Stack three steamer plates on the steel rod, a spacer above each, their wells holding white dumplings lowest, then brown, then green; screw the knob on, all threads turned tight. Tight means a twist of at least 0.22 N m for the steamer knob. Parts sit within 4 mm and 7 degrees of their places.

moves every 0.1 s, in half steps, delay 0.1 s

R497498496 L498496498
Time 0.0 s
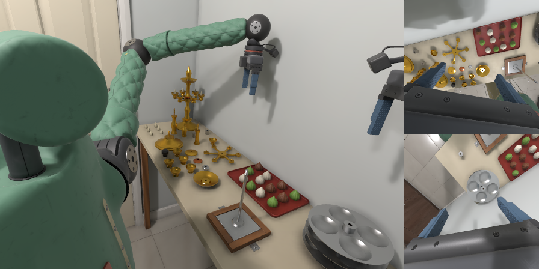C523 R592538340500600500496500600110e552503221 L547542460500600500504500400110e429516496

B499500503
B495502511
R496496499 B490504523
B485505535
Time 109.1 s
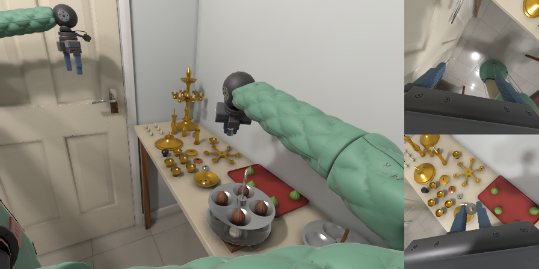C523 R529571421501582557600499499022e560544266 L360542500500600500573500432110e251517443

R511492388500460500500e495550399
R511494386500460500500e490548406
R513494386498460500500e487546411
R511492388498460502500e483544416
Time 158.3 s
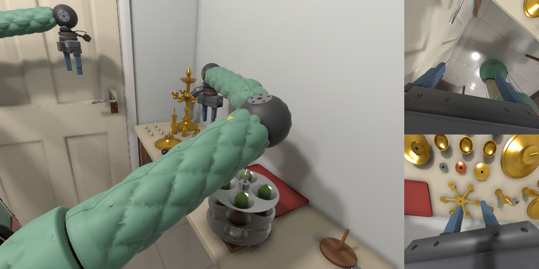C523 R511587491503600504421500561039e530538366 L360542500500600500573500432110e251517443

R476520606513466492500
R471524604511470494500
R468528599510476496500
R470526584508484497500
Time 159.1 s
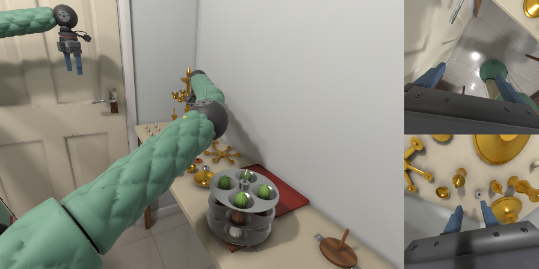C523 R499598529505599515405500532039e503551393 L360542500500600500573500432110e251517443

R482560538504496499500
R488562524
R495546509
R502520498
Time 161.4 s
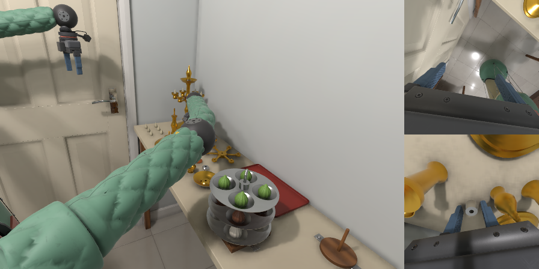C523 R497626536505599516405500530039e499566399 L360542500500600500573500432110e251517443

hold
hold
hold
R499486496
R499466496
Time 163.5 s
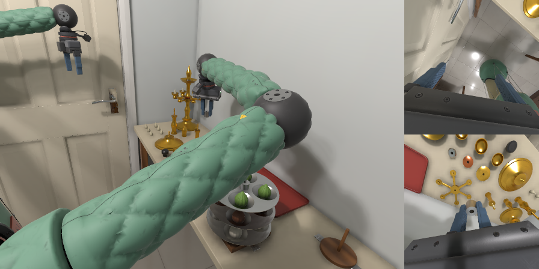C523 R511574476506598517405500530022e541531344 L360542500500600500573500432110e251517443

R525480388e542498414
R526480390e538500414
R527480388e535502411
R527480388
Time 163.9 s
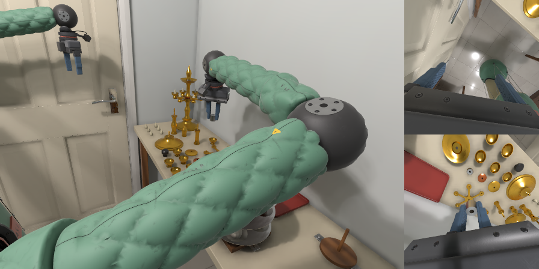C523 R516570452505598517405500530022e550529322 L360542500500600500573500432110e251517443

R527480388
R527480388
R526480390e519506409
R526480390e516508406
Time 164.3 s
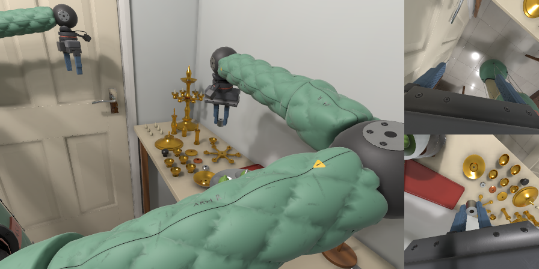C523 R522566429505598517405500530022e556530300 L360542500500600500573500432110e251517443

R527480388e514512404
R527480388e510516405
R527480388e508520403
R527482388e504524404
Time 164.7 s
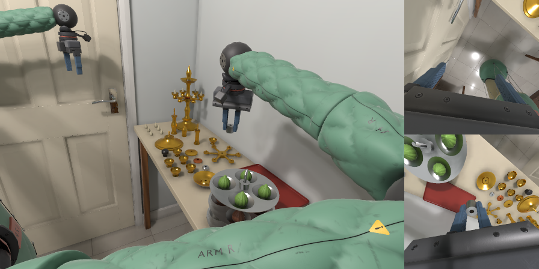C523 R527562405505598517405500530022e558533276 L360542500500600500573500432110e251517443

R527488390e500526407
R527496390e497532403
R523512399e497538411
R519534411e496544421
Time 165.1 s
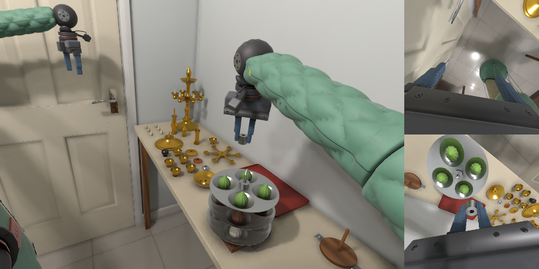C523 R533562383505598517405500530022e557540254 L360542500500600500573500432110e251517443

R516548438e498540443
R507548472
R501536494
R498516498
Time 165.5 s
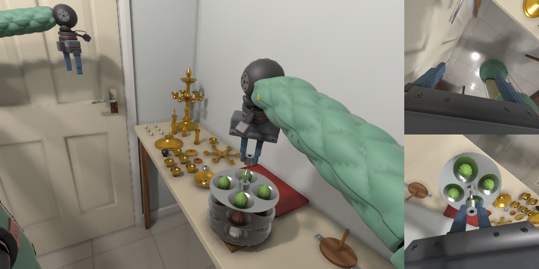C523 R535572375505598517405500530022e557546246 L360542500500600500573500432110e251517443

hold
hold
hold
R502508498
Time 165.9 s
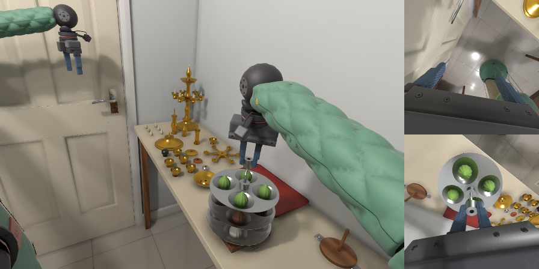C523 R534572375505598517405500530022e557546245 L360542500500600500573500432110e251517443

R502518500
R502524498
R501522496
R499520496
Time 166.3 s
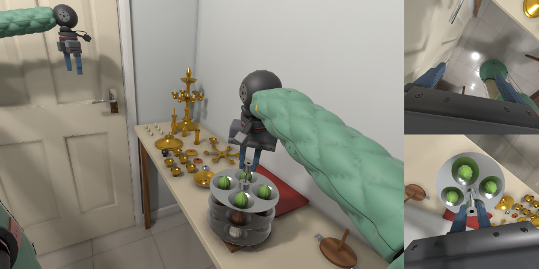C523 R535577375505599516405500530022e557549245 L360542500500600500573500432110e251517443

R500518498
R500510498
hold
hold
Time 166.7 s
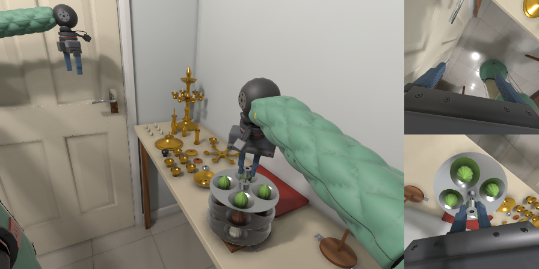C523 R535580375505598517405500530022e558550245 L360542500500600500573500432110e251517443

R500510498
R502522498
R501524496e500504502
R502518498
R500508498
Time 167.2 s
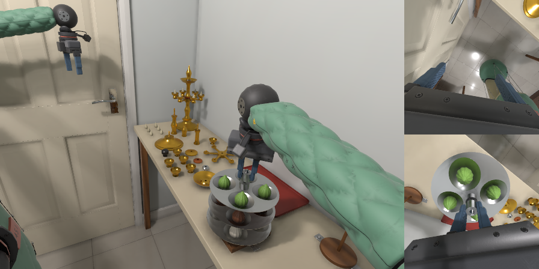C523 R535584375505599516405500530022e558551244 L360542500500600500573500432110e251517443

hold
hold
hold
R501498496500500500524
hold
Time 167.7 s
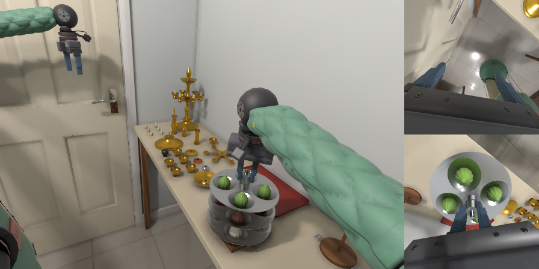C523 R535585375505598517405500530022e558551244 L360542500500600500573500432110e251517443

hold
R500498498
R499488496
R499470492
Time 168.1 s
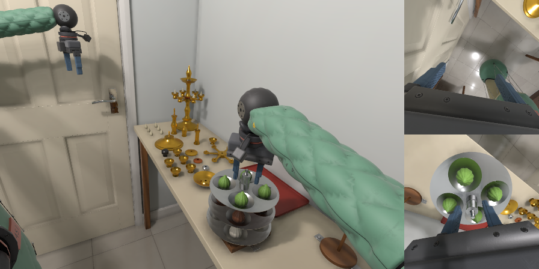C523 R535585375505599516405500530046e558551244 L360542500500600500573500432110e251517443

R492458501
R485460521500502500500
R483474540
R484492547500504500500e508476557
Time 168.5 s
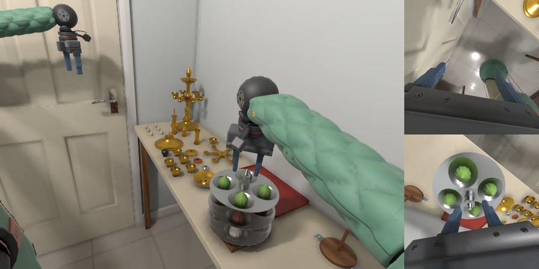C523 R533577378505599516405500531046e558547250 L360542500500600500573500432110e251517443

R484506547500504500500e508480557
R482510546500504500500e508484557
R475516555500508500500e508484572
R468520575500514500500e508482594
